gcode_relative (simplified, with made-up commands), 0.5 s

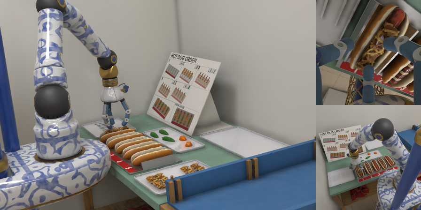R 354 274 68, 1 -1 -100, 1 -100 1, 47, tips 0 -31 147, 27 16 147, -27 16 147. Base. Camera -301 -1544 609, 41 88 -24, 89 -44 -9

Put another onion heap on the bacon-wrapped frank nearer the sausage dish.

G91 G1 X5.0 Y-77.8 Z17.4 A0.2 B-0.1 C-13.3 S54.5
M100 (thumb) 0.0 -1.0 0.0
M100 (index) 1.3 0.3 -0.7
M100 (middle) -1.2 0.4 -0.7
